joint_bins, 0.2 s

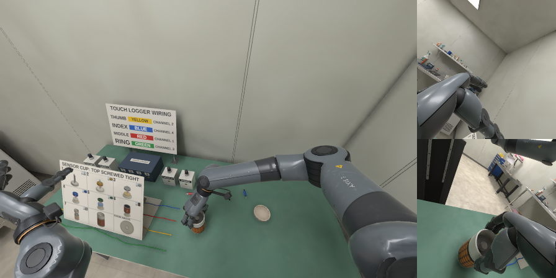R joints 64 40 -91 98 107 -47 -71, 413 1 101, 1 -1 -100, -57 82 -1, 58, tips 16 8 124, 27 83 124, 6 83 124, -13 41 57. L joints -34 15 -1 137 -78 -43 154, 428 386 469, 99 12 -3, 10 -92 -38, 96, tips 17 13 122, 29 -106 123, 6 -107 125, -18 -107 121. Torso joints 793. Base. Camera 133 -12 777, 75 -10 -65, -13 -99 0

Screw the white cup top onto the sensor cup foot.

131 138 116 144 109 158 174 116 128 128 128 128 128 128 128 128 128 128 128 128 128 128 128 128 128 128 128 255 128 128 128 128 128 128 128 128 128 128 128 128 128 128 128 128
